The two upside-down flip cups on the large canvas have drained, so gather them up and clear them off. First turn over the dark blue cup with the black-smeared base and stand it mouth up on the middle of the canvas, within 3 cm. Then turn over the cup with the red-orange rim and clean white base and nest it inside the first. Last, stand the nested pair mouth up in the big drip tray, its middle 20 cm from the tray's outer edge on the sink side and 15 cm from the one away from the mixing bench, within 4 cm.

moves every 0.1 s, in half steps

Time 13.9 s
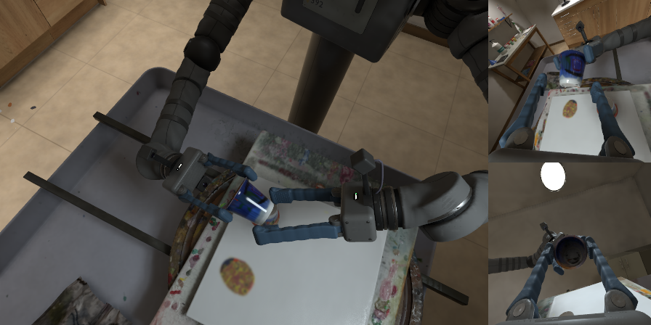C563 R503621294570448451450514414067e476653407 L514626288410542507531553579096e648619312

R514506491519504531500 L589480472500500494500
R525510483523504537500 L595472472501502484500
R535516477522504539500 L595466474501504476500
R545518470522504539500 L591462476501504472500
R553524464522504539500 L585462477501504472500
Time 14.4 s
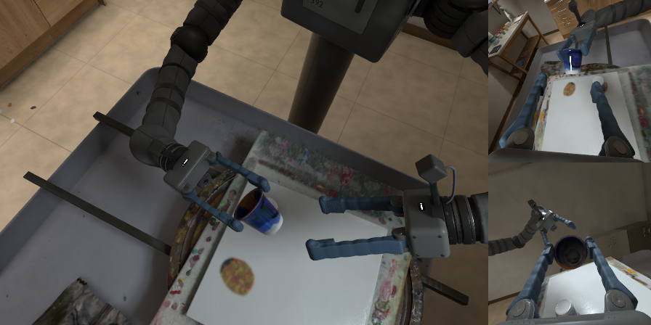C563 R510624289579479442444513418067e468647410 L536619281416554509539548578096e658612316

R558528460522504539500 L571464483501504472500
R560534456522504539500 L555472486501504470500
R562536456522502539500 L536480491501504470500
R562542458524502539500 L522488495501504476500
R558546460524502541500
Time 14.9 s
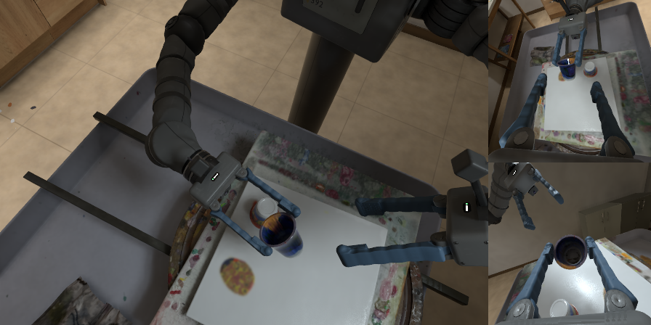C563 R524632280579513440439510421067e467634402 L546614278429570511551539577096e656603314

R556552462524502541500
R550556464522502541500 L500500500500500498500
R545562468522502539500
R539568474522502539500
R533572477522502539500 L500500500
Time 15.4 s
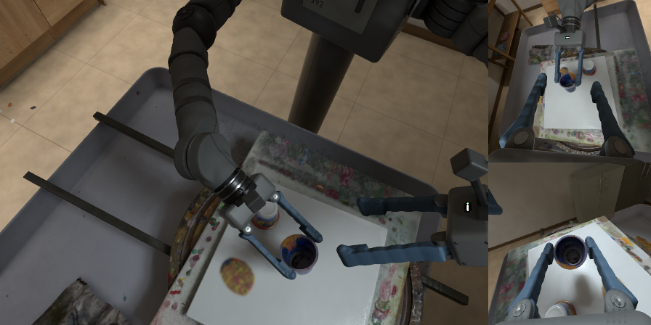C563 R534646272570546445436505423067e476620392 L546614278430571512551538577096e655602314

R525574483524500539500
R516570489524500539500
R508564494524500541500
R502552498519500533500
R500540500511500520500
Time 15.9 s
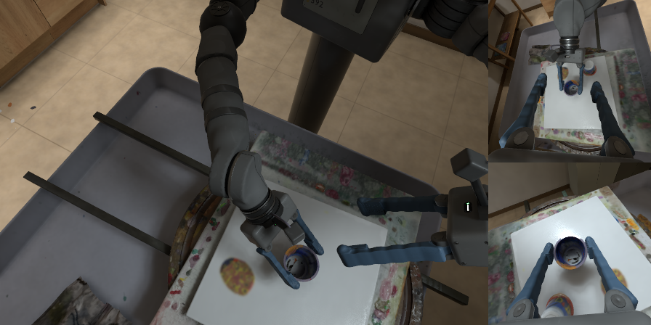C563 R537660270554572455436500424067e493611383 L546614278430571512551538577096e655602314

R498530500
R500522500
R502512500
R502506500
hold
hold
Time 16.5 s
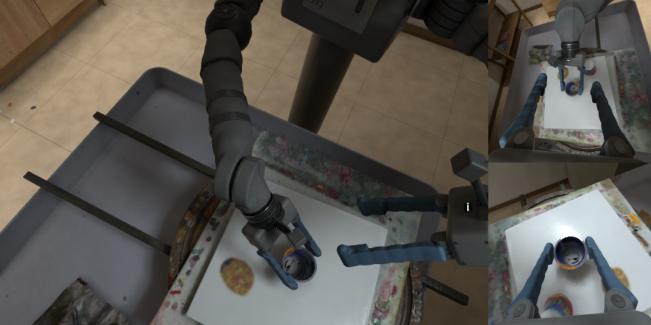C563 R537663270552573456435500424067e496611382 L546614278430571512551538577096e655602314

R500502500500500500529
hold
hold
hold
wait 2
R498492500
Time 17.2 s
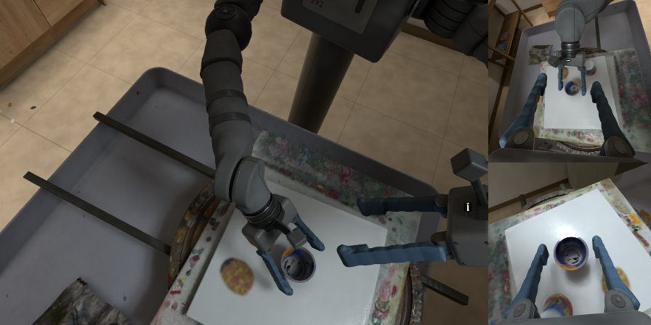C563 R537664270552573456435500424096e496612382 L546614278430571512551538577096e655602314

R496478504
R486456509
R471432519
R453418530496500494500 L496506504500500494500
R438414542489500482500 L488514512501502486500
